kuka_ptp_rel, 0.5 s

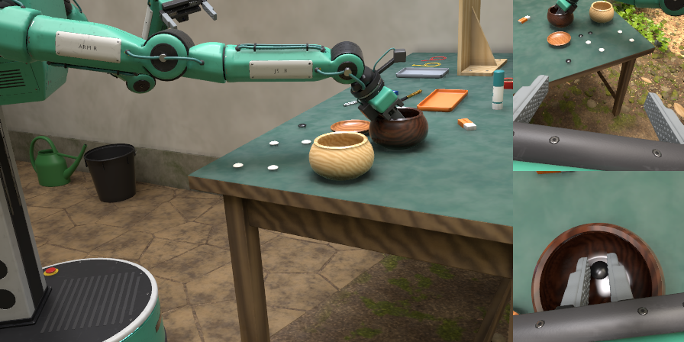R joints 74 9 -1 12 16 -49 159, 952 -355 33, 62 8 -78, 12 -99 0, 20. L joints 34 34 -14 132 -103 77 -13, 502 114 265, 39 -81 -43, -92 -37 -14, 110. Torso joints 554. Camera 572 -1566 425, 3 94 -35, 99 -7 -10

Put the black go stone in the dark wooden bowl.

R: PTP_REL {A1 -0.68, A2 -0.05, A3 -0.25, A4 1.56, A5 -0.34, A6 -0.83, A7 0.53}
R: GRIP(35.2)
